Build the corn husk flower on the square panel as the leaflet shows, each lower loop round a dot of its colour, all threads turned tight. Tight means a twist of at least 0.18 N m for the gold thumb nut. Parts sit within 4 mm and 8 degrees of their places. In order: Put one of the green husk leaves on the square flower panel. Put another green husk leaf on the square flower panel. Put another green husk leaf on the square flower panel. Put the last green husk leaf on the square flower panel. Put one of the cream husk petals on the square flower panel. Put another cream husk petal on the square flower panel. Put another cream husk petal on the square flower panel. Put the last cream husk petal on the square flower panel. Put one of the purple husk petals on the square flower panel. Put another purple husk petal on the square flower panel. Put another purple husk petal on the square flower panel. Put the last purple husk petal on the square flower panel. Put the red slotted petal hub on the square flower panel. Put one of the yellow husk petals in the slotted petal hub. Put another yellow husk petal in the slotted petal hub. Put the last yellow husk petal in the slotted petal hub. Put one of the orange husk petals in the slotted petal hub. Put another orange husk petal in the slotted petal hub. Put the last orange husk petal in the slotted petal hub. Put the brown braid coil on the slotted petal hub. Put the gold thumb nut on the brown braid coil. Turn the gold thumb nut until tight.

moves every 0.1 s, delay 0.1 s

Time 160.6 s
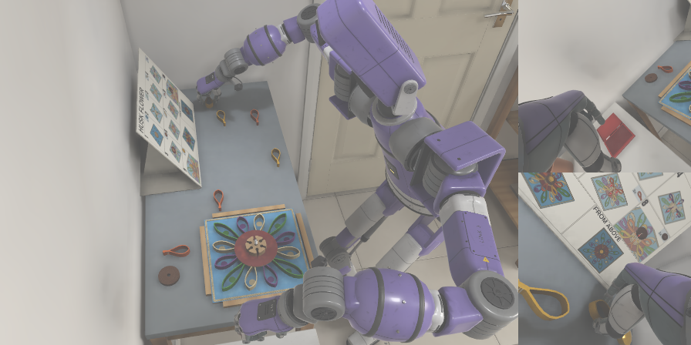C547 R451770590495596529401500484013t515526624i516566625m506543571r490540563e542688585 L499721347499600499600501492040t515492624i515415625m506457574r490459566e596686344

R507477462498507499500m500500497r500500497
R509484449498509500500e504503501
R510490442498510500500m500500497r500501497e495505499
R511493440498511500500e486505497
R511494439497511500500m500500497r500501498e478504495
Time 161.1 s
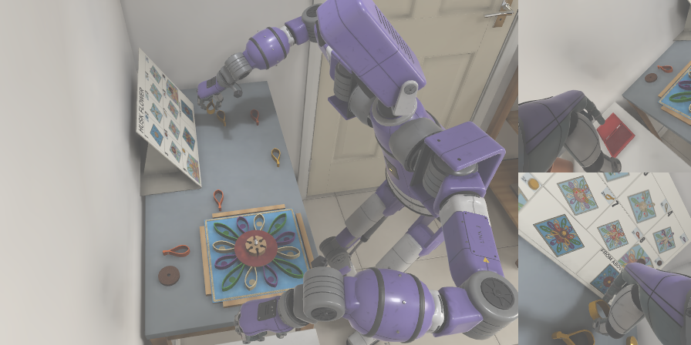C547 R455759566499597526400499499013t515527624i516566625m506543566r490541558e545688586 L499721347499600499600501492040t515492624i515415625m506457574r490459566e596687344

R511494439497511500500e471503491
R512494439497510499500
R512495440497510499500m500501499r500502499
R512495439497511500500
R511495439497511500500
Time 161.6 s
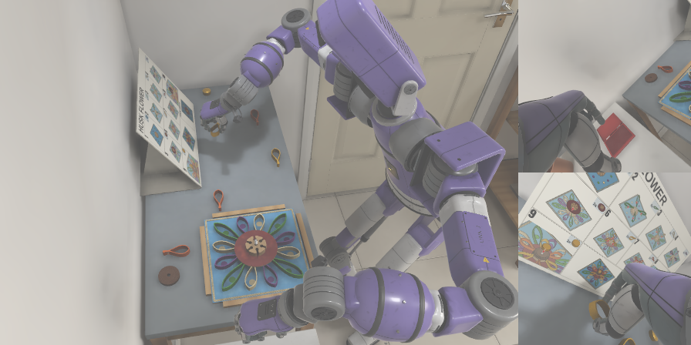C547 R462756533503598521402499519014t515527624i515566625m506544563r490542556e529689580 L499721348499600499600501492040t515492624i515415625m506457574r490459566e596687344

R511495439497511500500e446497462
R512496440498511500500e447496455
R512495439498511501500e450499449
R512497441498510500500e457503446
R511497440497510501500e462503440
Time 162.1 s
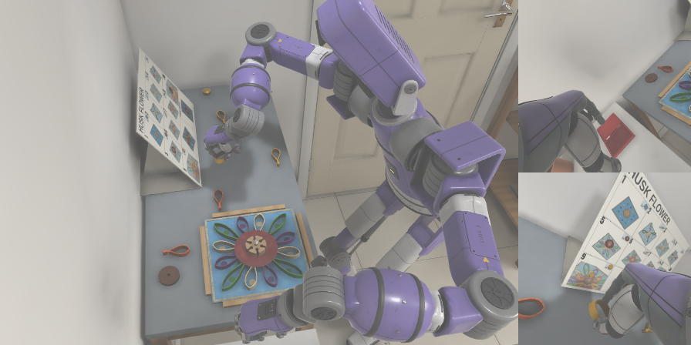C547 R468753499505599515408499538014t515527624i515566625m506544563r490543556e501689559 L499721347499600499600501492040t515492624i515415625m506457574r490459566e596686344

R512497440497510501500e468497435
R512497439497511501500e473482430
R512497439498511501500e481473424
R512497440498510501500e491470424
R512497439497510501500e500470424
